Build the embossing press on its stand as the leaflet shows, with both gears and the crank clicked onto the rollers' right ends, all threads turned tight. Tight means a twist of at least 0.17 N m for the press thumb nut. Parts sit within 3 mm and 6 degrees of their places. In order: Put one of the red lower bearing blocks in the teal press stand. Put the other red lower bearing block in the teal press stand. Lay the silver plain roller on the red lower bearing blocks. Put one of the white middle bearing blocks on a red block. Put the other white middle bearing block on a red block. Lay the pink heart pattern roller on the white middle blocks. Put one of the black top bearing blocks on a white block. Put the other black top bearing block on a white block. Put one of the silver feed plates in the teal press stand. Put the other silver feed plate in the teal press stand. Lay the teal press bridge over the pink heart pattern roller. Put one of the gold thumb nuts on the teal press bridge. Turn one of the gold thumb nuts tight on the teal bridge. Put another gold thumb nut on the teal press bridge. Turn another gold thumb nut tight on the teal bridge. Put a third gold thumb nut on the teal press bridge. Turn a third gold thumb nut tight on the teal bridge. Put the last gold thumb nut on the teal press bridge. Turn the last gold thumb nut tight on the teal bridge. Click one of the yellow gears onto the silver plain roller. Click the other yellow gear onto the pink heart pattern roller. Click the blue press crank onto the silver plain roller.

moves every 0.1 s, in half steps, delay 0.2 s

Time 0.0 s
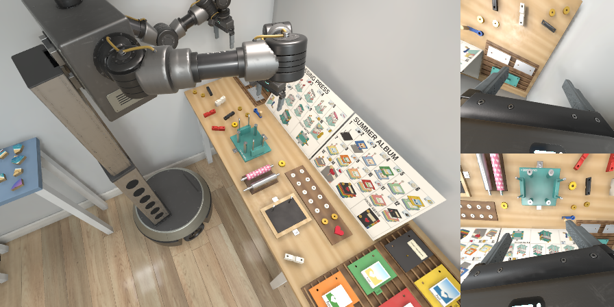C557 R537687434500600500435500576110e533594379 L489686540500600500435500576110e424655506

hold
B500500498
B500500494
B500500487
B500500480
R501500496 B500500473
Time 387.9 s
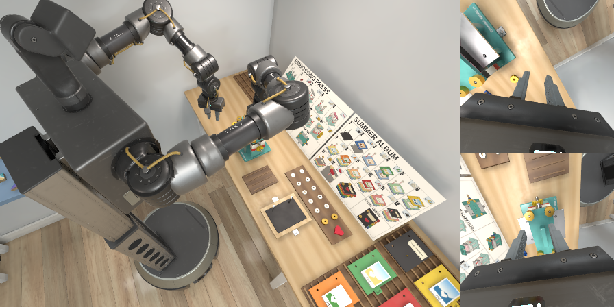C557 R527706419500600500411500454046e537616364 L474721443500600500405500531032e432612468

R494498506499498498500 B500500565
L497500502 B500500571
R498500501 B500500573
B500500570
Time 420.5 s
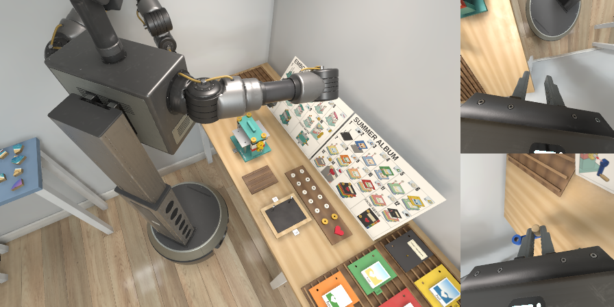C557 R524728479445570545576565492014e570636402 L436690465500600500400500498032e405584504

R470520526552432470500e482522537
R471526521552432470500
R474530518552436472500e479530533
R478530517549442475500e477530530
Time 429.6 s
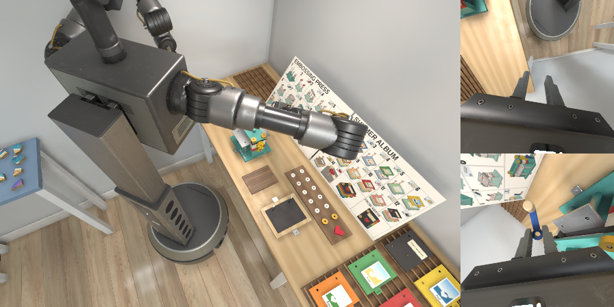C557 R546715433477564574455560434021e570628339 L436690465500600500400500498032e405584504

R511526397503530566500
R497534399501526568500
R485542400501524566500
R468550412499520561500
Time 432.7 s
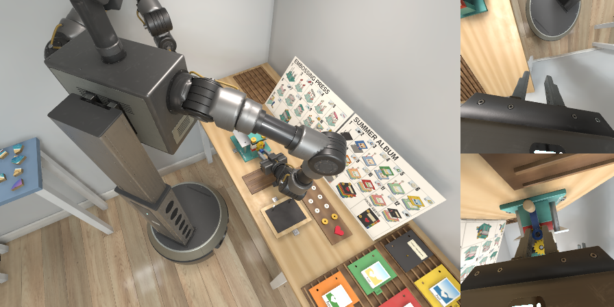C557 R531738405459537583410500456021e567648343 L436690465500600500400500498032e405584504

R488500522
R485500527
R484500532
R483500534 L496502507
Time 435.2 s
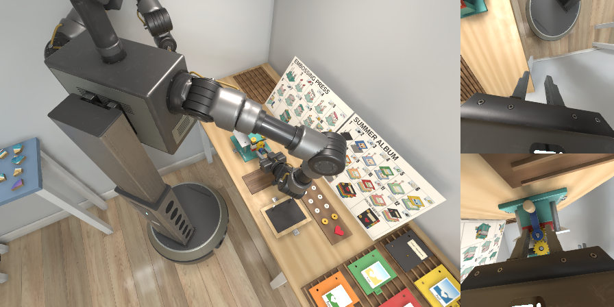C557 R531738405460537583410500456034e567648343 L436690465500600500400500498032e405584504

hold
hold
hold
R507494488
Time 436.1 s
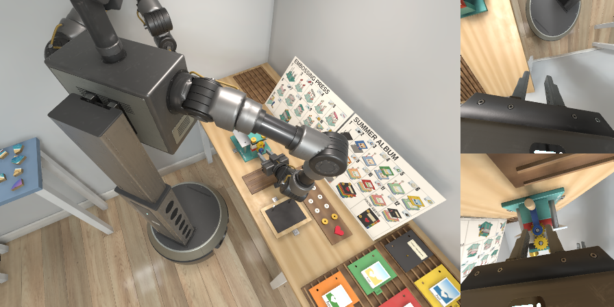C557 R534735399460538583410500456034e567644339 L436690465500600500400500498032e405584504

R513414473
R514410469
R515432466
R517462466
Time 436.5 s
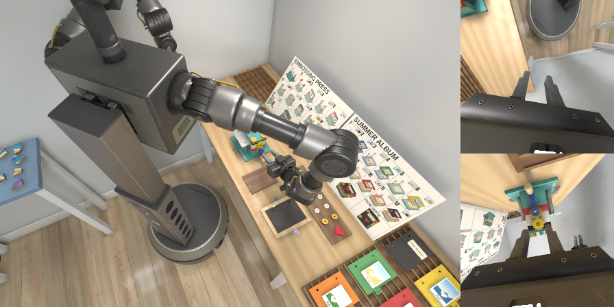C557 R537720392460538583410500457034e566626331 L436690465500600500400500498032e405584504

R514492471
R510508478
R505510490
hold
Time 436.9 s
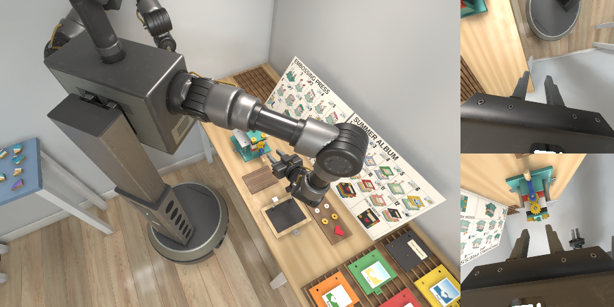C557 R540714385460538583410500456034e565622328 L436690465500600500400500498032e405584504

hold
hold
hold
hold
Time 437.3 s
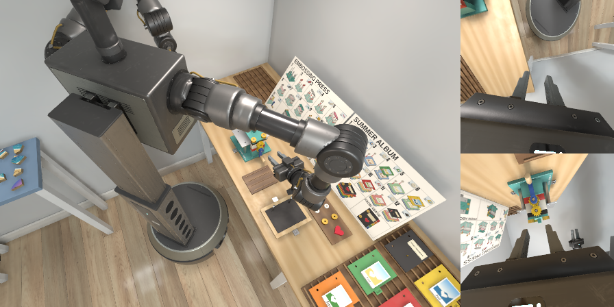C557 R541715385459537583410500456034e565623329 L436690465500600500400500498032e405584504

hold
hold
hold
hold
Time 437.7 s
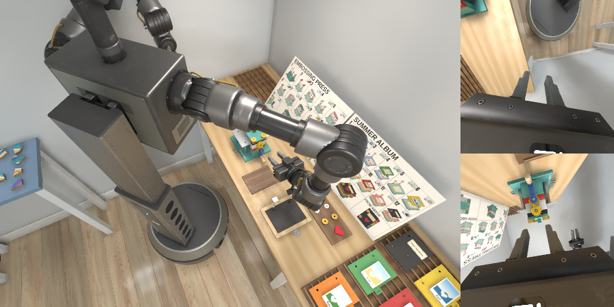C557 R541715385459537583410500456034e565623329 L436690465500600500400500498032e405584504

hold
hold
hold
hold
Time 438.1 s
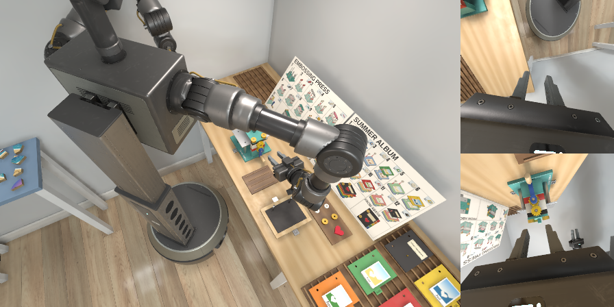C557 R541715385459537583410500456034e565623329 L436690465500600500400500498032e405584504

hold
hold
hold
hold
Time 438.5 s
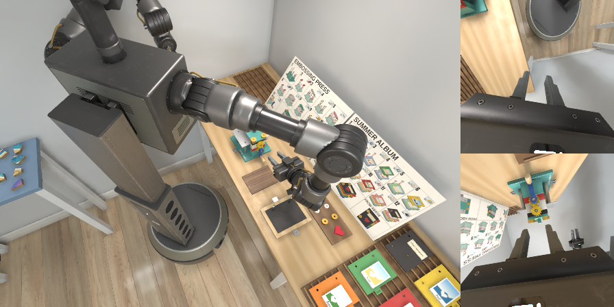C557 R541715385459537583410500456034e565623329 L436690465500600500400500498032e405584504

done
